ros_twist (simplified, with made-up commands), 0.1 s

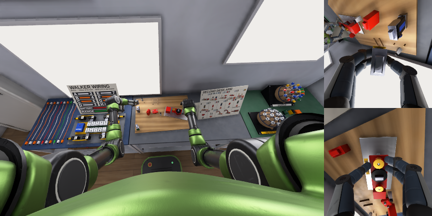R 553 -244 811, 0 0 -100, -97 25 0, 30, tips 0 -24 146, 12 23 146, -12 23 146. L 634 192 878, 25 -73 -64, 51 66 -56, 13, tips 0 15 145, 12 -15 146, -12 -15 146. Base. Camera 100 -5 1703, 49 -4 -87, -8 -100 0

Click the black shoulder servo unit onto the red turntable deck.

right_twist: {linear: {x: 0.000, y: 0.000, z: 0.000}, angular: {x: 0.00, y: 0.00, z: 0.00}}
right_gripper: {position: 0.029}
right_thumb: {thumb_x: 0.000, thumb_y: 0.000, thumb_z: 0.000}
right_index: {index_x: 0.000, index_y: 0.000, index_z: 0.000}
right_middle: {middle_x: 0.000, middle_y: 0.000, middle_z: 0.000}
left_twist: {linear: {x: 0.000, y: 0.000, z: 0.000}, angular: {x: 0.00, y: 0.00, z: 0.00}}
left_gripper: {position: 0.000}
left_thumb: {thumb_x: 0.000, thumb_y: 0.000, thumb_z: 0.000}
left_index: {index_x: 0.000, index_y: 0.000, index_z: 0.000}
left_middle: {middle_x: 0.000, middle_y: 0.000, middle_z: 0.000}
cmd_vel: {linear: {x: 0.000, y: 0.000}, angular: {z: 0.00}}
